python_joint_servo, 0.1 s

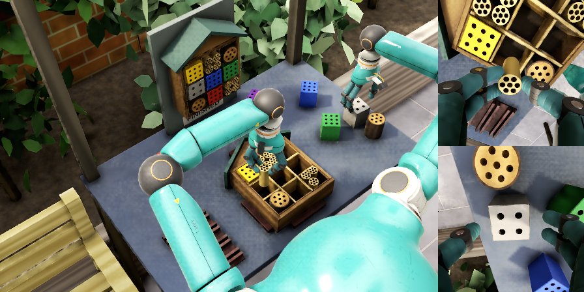R joints 98 111 -71 95 106 -88 -74, 440 -524 99, -1 0 -100, 12 99 0, 71, tips 0 -45 146, 12 44 146, -12 44 147. L joints 138 29 -76 93 -69 92 -59, 394 -99 160, 1 2 -100, -90 -45 -2, 17, tips 0 19 145, 12 -16 147, -12 -16 146. Torso joints 373. Base. Camera -215 451 1222, 54 -36 -76, -61 -79 -5
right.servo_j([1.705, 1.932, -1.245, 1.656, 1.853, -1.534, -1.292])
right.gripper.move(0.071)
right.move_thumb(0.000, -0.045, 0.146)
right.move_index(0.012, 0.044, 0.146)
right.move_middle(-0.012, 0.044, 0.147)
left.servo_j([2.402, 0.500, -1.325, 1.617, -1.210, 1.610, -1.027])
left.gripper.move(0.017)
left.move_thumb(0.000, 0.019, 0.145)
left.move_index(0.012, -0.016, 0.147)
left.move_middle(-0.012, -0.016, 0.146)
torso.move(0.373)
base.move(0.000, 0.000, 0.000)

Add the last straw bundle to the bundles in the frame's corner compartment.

right.servo_j([1.705, 1.932, -1.245, 1.657, 1.854, -1.533, -1.292])
right.gripper.move(0.072)
right.move_index(0.012, 0.044, 0.147)
left.servo_j([2.446, 0.346, -1.315, 1.514, -1.208, 1.593, -0.951])
left.gripper.move(0.003)
left.move_thumb(0.000, 0.009, 0.141)
left.move_index(0.012, -0.008, 0.144)
left.move_middle(-0.012, -0.009, 0.144)
